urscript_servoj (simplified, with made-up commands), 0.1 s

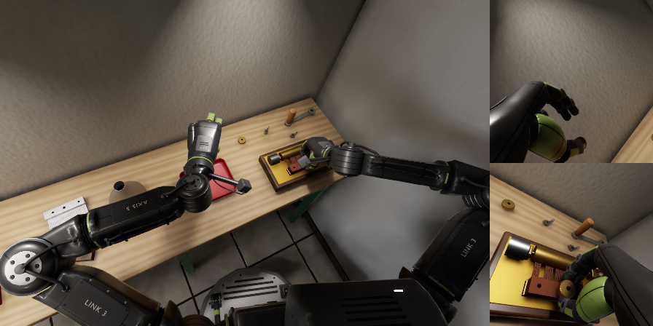R joints 129 42 -121 118 74 -63 81, 485 -150 89, 3 0 -100, 100 0 3, 21, tips 15 28 124, 24 65 125, 6 63 125, -10 40 59, -21 41 53. L joints 114 57 -95 130 35 -64 78, 518 149 216, 64 -9 -76, -74 17 -65, 33, tips 15 -23 125, 23 -70 125, 6 -71 125, -10 -40 66, -22 -39 60. Torso joints 245. Base. Camera 111 175 799, 47 -15 -87, -12 -99 10
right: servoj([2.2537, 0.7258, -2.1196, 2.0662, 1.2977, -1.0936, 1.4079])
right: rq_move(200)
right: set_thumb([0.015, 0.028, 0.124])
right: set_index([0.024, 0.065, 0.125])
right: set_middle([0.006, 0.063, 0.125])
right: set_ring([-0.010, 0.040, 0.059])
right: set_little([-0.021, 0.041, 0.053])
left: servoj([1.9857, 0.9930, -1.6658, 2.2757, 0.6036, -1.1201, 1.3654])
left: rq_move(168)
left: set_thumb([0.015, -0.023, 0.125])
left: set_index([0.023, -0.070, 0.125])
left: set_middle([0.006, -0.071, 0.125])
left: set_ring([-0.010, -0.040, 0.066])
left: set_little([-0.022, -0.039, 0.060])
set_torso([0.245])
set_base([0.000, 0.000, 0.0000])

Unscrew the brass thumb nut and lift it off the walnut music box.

right: servoj([2.2262, 0.8399, -2.1010, 2.0222, 1.4281, -0.8815, 0.8874])
right: rq_move(240)
right: set_thumb([0.016, 0.042, 0.120])
right: set_index([0.022, 0.056, 0.123])
right: set_middle([0.006, 0.057, 0.122])
right: set_ring([-0.010, 0.040, 0.058])
right: set_little([-0.021, 0.041, 0.052])
left: servoj([1.9883, 0.9925, -1.6646, 2.2746, 0.6072, -1.1211, 1.3634])
left: set_thumb([0.015, -0.022, 0.124])
left: set_index([0.023, -0.071, 0.125])
left: set_middle([0.006, -0.071, 0.126])
set_base([0.000, 0.000, -0.0003])
